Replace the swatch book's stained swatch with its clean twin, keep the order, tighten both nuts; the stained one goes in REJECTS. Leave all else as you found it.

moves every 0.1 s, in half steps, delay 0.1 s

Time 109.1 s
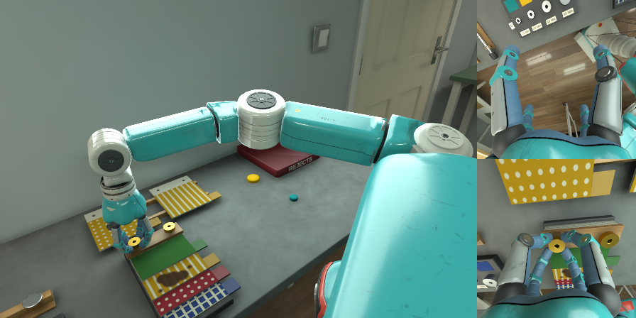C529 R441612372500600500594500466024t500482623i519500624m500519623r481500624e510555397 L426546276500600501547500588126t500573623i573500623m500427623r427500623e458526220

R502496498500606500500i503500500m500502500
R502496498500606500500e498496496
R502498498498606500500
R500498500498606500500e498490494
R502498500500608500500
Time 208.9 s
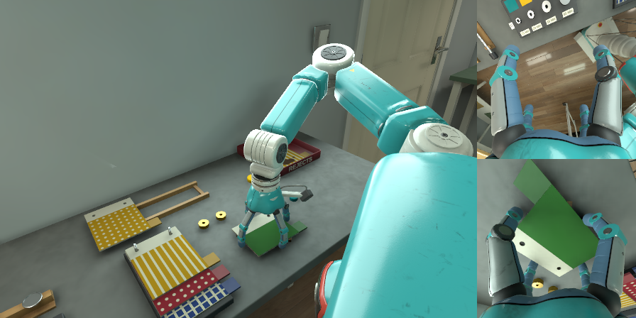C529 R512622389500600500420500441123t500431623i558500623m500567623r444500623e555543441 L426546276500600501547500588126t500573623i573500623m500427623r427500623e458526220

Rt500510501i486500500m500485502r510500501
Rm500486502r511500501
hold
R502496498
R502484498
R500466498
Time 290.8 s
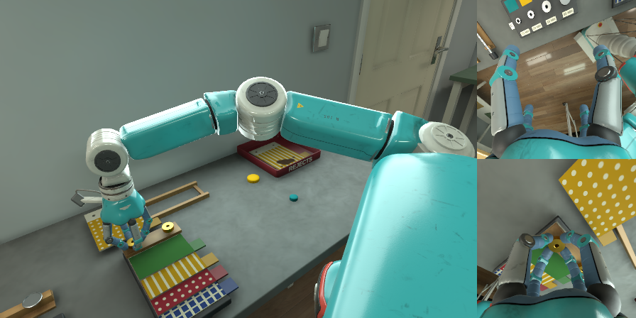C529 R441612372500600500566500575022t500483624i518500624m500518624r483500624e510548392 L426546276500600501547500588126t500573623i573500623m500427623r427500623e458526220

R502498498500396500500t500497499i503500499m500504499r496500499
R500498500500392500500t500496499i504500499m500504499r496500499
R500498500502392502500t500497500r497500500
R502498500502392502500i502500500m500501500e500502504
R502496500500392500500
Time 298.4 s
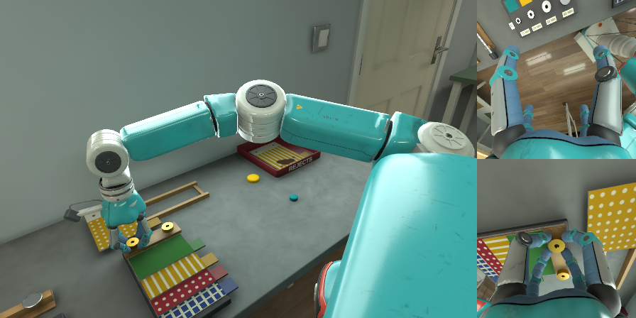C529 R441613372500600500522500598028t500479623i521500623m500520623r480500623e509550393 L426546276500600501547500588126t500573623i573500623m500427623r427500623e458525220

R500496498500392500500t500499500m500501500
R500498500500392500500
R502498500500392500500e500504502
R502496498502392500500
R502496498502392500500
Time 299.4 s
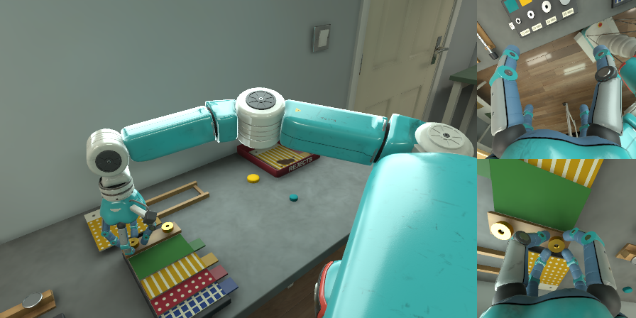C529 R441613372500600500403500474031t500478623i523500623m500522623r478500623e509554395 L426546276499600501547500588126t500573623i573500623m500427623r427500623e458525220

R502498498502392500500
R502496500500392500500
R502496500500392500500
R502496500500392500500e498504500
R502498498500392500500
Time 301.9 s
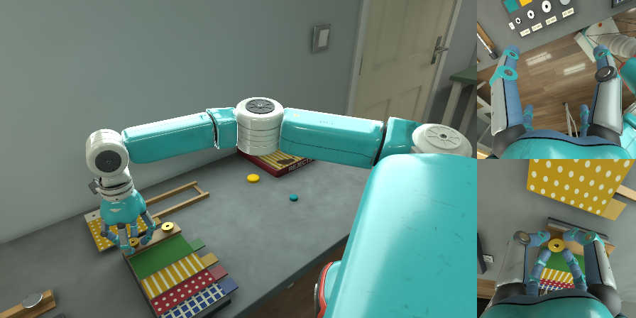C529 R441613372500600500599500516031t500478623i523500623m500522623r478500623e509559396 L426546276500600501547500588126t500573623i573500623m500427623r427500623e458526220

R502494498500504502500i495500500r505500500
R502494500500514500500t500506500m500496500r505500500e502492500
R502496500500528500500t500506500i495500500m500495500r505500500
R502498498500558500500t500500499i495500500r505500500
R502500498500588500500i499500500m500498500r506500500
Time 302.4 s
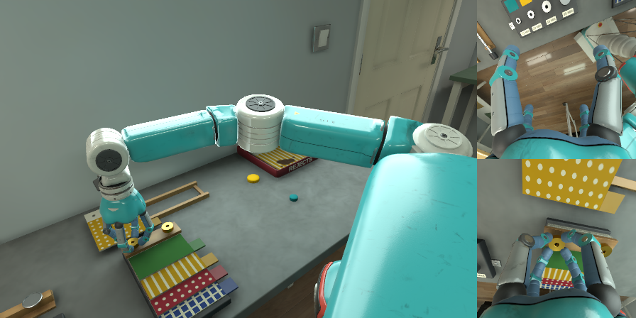C529 R441612372500600500600500499021t500483624i518500624m500518623r483500624e509558396 L426546276500600501547500588126t500573623i573500623m500427623r427500623e458525220

R502500500498600500500t500508496i492500496m500493496r508500496e500494500
R502498500498604500500t500517493i480500489m500482490r519500489
R502498500500604500500t500522488i471500481m500474483r526500481
R502498498500604500500t500518491i477500486m500479488r522500486
R502498498500604500500t500517491
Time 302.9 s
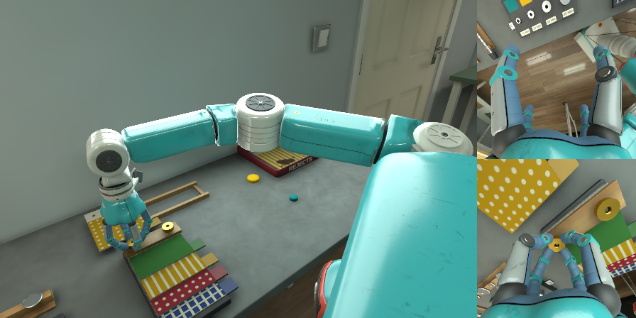C529 R440613372500600500548501413018t500484623i517500623m500516622r485500623e509557396 L426546276500600500547500588126t500573623i573500623m500427623r427500623e458525219

R504498498498604500500e500492498 Le502500500
R504498498498604500500 Le498506502
R502498498498604500500t500519490i475500485m500477486r524500485
R502498498498604500500t500521488i473500482m500474483r527500482
R504498496500604500500t500523486i470500479m500471480r529500479
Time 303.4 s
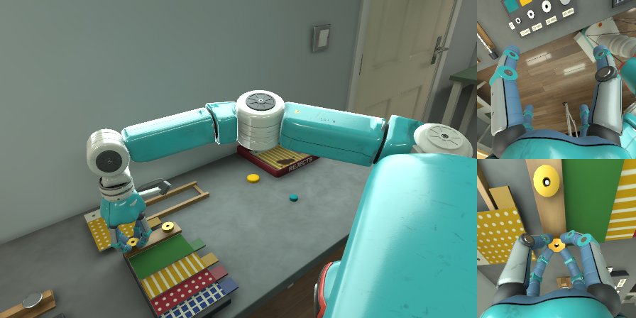C529 R440613372499600500454500411018t500484623i516500623m500516622r485500623e509556396 L426546276500600500547500588126t500573623i573500623m500427623r427500623e458526220

R502498496500604500500e500492494
R502498496498604500500i470500480
R502500496498604500500m500472481
R502500498498604500500
R502500498498604500500e502490498
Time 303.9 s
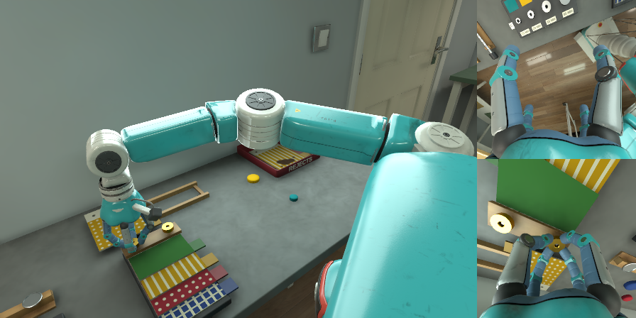C529 R441613372500600500401500490018t500484623i516500623m500516622r485500623e509555395 L426546276500600501547500588126t500573623i573500623m500427623r427500623e458526220

R502500498500604500500
R502500496500604500500
R502500498498604502500
R502500498498604502500
R500500498500602500500e502492494
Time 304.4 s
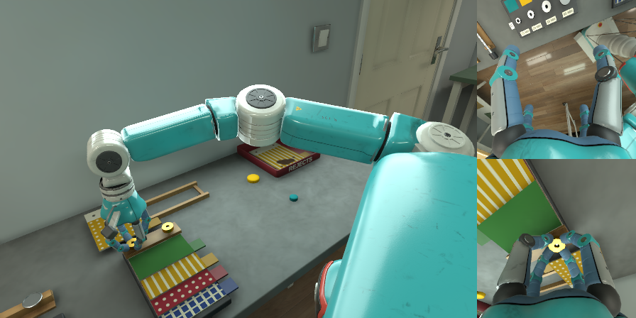C529 R441613372500600500429500571018t500485623i516500623m500516622r485500623e509553395 L426546276500600501547500588126t500573623i573500623m500427623r427500623e458526220

R500502498500596500500
R500502498500588500500
R500502498500576500500
R500502498500566500500e502494496
R500502498500560502500
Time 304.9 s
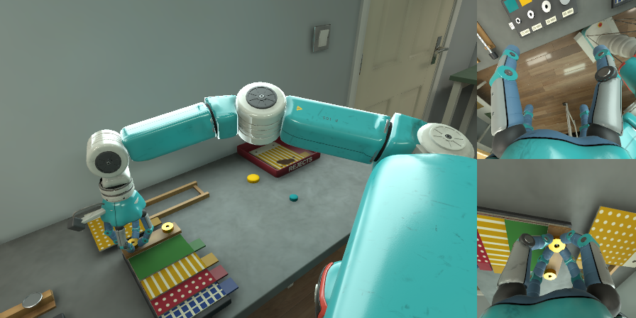C529 R441613372500600500504500600018t500485623i516500623m500516622r485500623e509552394 L427546276499600501547500588126t500573623i573500623m500427623r427500623e458526220

R500502498500554502500
R500502500500552500500
R500502500500554500500
R500502500500554500500
R500502500500550500500e500494494
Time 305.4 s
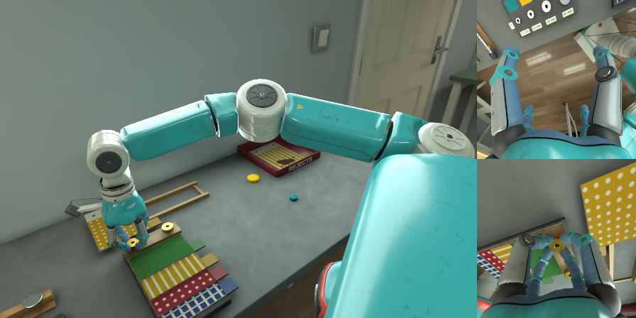C529 R441613372500600500557500582018t500485623i516500623m500516622r485500623e510550393 L427546276499600501547500588126t500573623i573500623m500427623r427500623e458526220

R500502500500538500500
R500502500500526500500
R500502500500520500500
R500502500500518500500
R500502500500518500500
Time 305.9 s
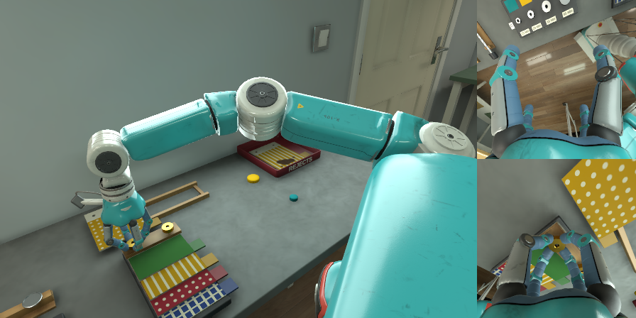C529 R441613372500600500575500566018t500485623i516500623m500516622r485500622e510549393 L427546276499600501547500588126t500573623i573500623m500427623r427500623e458526220

R500502500502516500500
R500502500502510500500
hold
R500502500500502500500
Rt500522487i470499479m501471480r529499479
Rt500517491i476499486m501477486r523499486
R500500500500498500500t500506497i491500496m500492496r509500496
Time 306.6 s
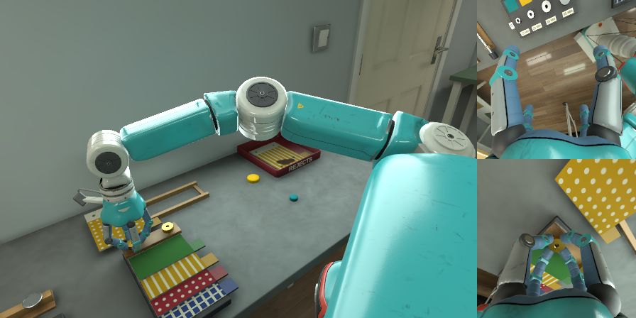C529 R441613372500600500581500559018t500485623i517500623m500516622r485500622e510549392 L427546276499600501547500588126t500573623i573500623m500427623r427500623e458526220

R500496500500496500500t500499500i501500500m500501500r499500500
Rt500498500i502500500m500502500r498500500
R500496500500498500500t500497500i503500500m500503500r497500500
Rt500496500i504500500m500503500r497500500
Rt500491500i508500500m500509500r490500500
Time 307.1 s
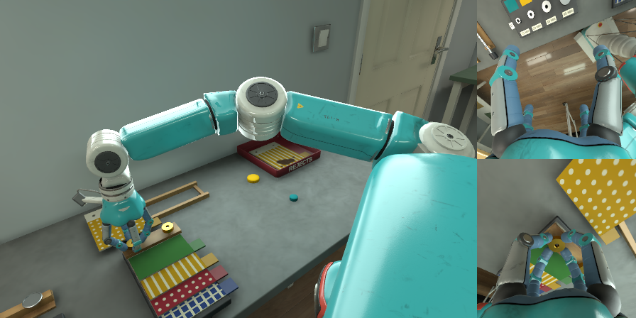C529 R441613372500600500579500561024t500482623i519500623m500519623r482500623e509549392 L426546276500600501547500588126t500573623i573500623m500427623r427500623e458526220

R502496500t500493500i506500500m500507500r492500500
hold
Ri502500500
hold
R502492500t500496500i504500500m500504500r496500500
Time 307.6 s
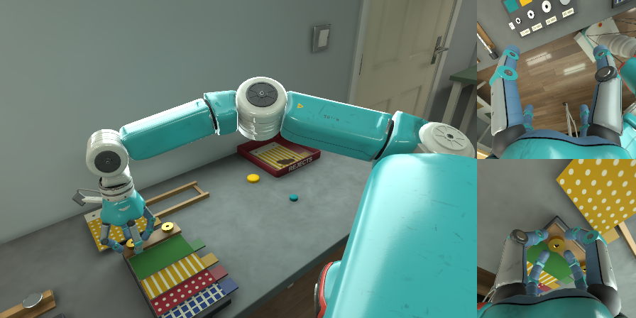C529 R441613372500600500579500561039t500474623i526500623m500526623r474500623e510549392 L426546276500600501547500588126t500573623i573500623m500427623r427500623e458526220

R502472500500498500500t500488500i513500500m500512500r488500500
R504450500500488500500t500483500i517500500m500517500r483500500
R512428502500454500500
R526414507502420500500m500509500e525452523
R556426521502410500500i504500500e541442557
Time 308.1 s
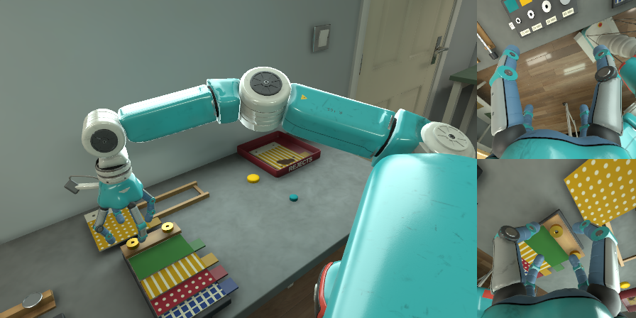C529 R443598373500600500555500584072t500457623i542500623m500542623r458500623e512541395 L426546276500600501547500588126t500573623i573500623m500427623r427500623e458526220

R583450530500412500500e560446587
R597466538500418500500
R601472538500424500500
R601476536500424498500
R601476536500424498500
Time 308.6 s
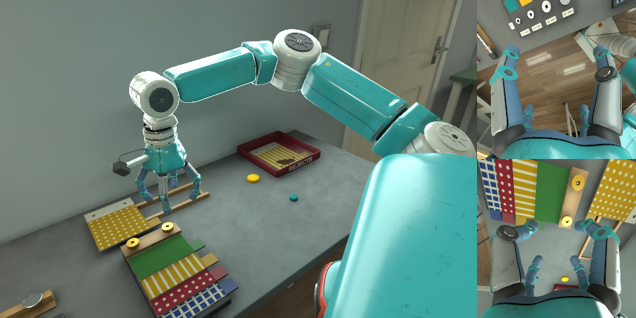C529 R468589383499600500480500598074t500456623i544500623m500544623r456500623e531531419 L426546276500600501547500588126t500573623i573500623m500427623r427500623e458526220

R599476536500426498500e579488564
R595476534502430498500
R579480526502442498500
R556486519500458498500
R528492511500478498500
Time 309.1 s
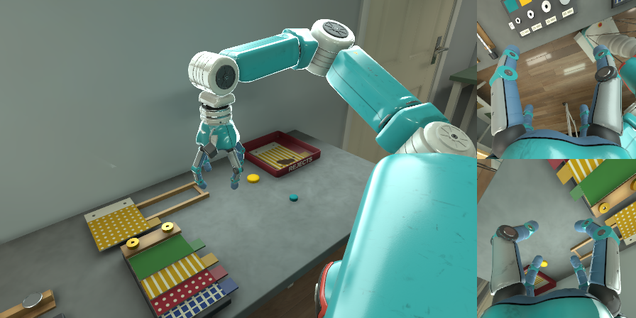C529 R490584390499600501431499573074t500456623i544500623m500544623r456500623e548529431 L427546276500600501547500588126t500573623i573500623m500427623r427500623e458526220

hold
R502498498500500500500
hold
hold
hold
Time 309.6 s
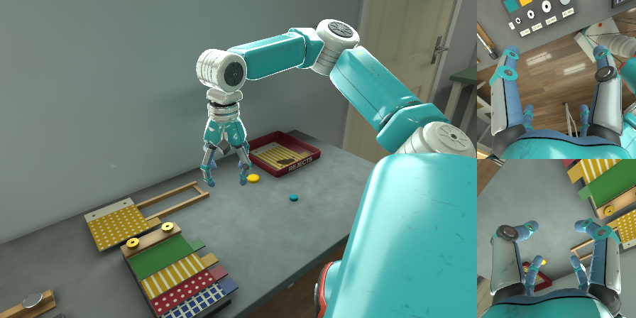C529 R492583391500600500427499568074t500456623i544500623m500544623r456500623e551529433 L426546276500600501547500588126t500573623i573500623m500427623r427500623e458526220

hold
hold
R500500500
hold
R502498498
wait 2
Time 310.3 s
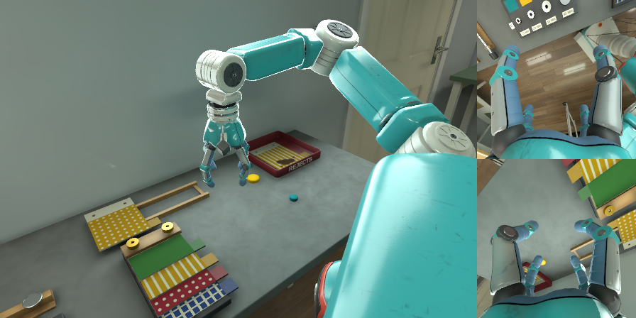C529 R492584391500600500427500568074t500456623i544500623m500544623r456500623e551530433 L426546276500600501547500588126t500573623i573500623m500427623r427500623e458526220

hold
hold
hold
hold
hold
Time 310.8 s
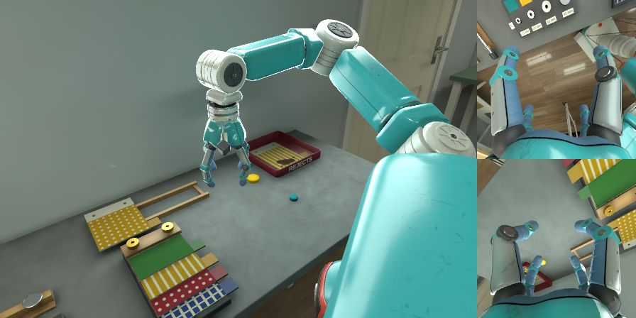C529 R492584391500600500427500568074t500456623i544500623m500544623r456500623e551530433 L426546276500600501547500588126t500573623i573500623m500427623r427500623e458526220

hold
hold
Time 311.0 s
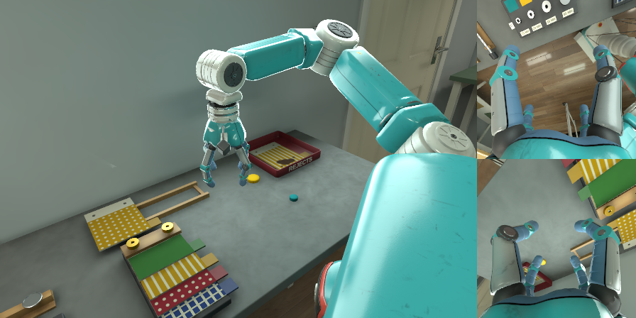C529 R492584391500600500427500568074t500456623i544500623m500544623r456500623e551530433 L426546276500600501547500588126t500573623i573500623m500427623r427500623e458526220

hold
hold
hold
hold
hold
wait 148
done
